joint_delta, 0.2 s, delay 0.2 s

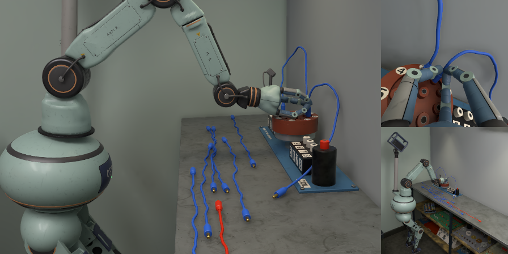R joints -1 39 111 1 -57 87, 683 10 148, 98 1 -18, 1 -100 4, 1, tips 0 -13 145, 4 3 147, -3 6 141. Torso joints 276. Base. Camera 331 -1282 432, 0 97 -25, 100 -1 -5

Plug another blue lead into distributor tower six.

R500498496501524497541t500532476i461477454m527480471 B500500500
